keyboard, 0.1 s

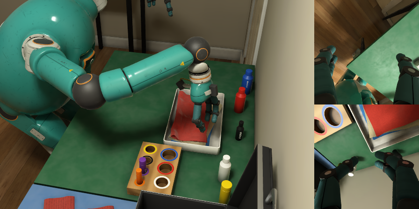R 145 714 827, 18 98 -11, 54 0 84, 35, tips 0 -27 145, 12 25 146, -12 26 147. L 13 644 1500, 8 100 -2, 54 -6 -84, 126, tips 0 75 145, 12 -74 146, -12 -74 146. Base. Camera 847, 0 62 79, 100 0 0

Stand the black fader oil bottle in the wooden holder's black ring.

R> d15 f1 w8 q2
